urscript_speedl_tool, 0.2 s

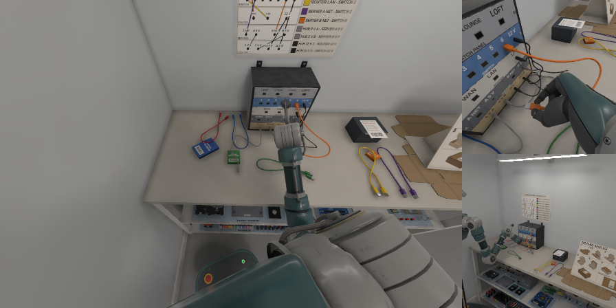R 216 523 471, -26 77 58, 96 16 22, 2, tips 14 34 124, 16 57 126, 6 45 63, -10 43 55, -22 42 51. Base. Camera 633, 0 82 58, 100 0 0

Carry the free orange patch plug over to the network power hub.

speedl(in_tool([0.024, 0.052, 0.017, -0.30, 0.00, 0.28]), a=5)
rq_move(254)
set_thumb([0.000, 0.000, 0.000])
set_index([0.000, 0.000, 0.000])
set_middle([0.000, 0.000, 0.000])
set_ring([0.000, 0.000, 0.000])
set_little([0.000, 0.000, 0.000])
set_base([0.000, 0.000, 0.00])
